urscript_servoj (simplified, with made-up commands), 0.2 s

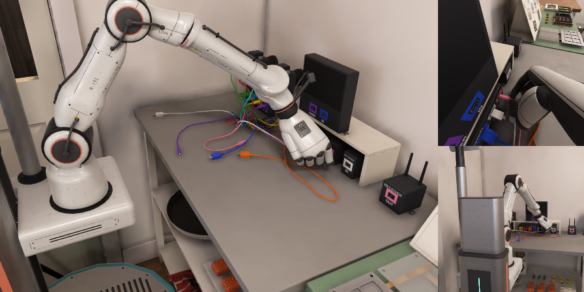R joints 12 26 98 -44 36 107, 745 -183 884, 48 24 -84, 3 -96 -26, 0, tips 22 57 151, 26 77 156, 9 64 89, -14 61 80, -31 59 72. Torso joints 436. Base. Camera 55 -946 1504, 36 78 -51, 91 -42 -1
servoj([0.2079, 0.4527, 1.7158, -0.7736, 0.6257, 1.8722])
rq_move(255)
set_thumb([0.022, 0.057, 0.151])
set_index([0.026, 0.077, 0.156])
set_middle([0.009, 0.064, 0.089])
set_ring([-0.014, 0.061, 0.080])
set_little([-0.031, 0.059, 0.072])
set_torso([0.436])
set_base([0.000, 0.000, 0.0000])

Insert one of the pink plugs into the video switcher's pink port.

servoj([0.2102, 0.4679, 1.6908, -0.7390, 0.6130, 1.8389])
set_thumb([0.029, 0.084, 0.136])
set_index([0.032, 0.050, 0.137])
set_middle([0.009, 0.063, 0.089])
set_ring([-0.014, 0.061, 0.079])
set_little([-0.030, 0.059, 0.072])
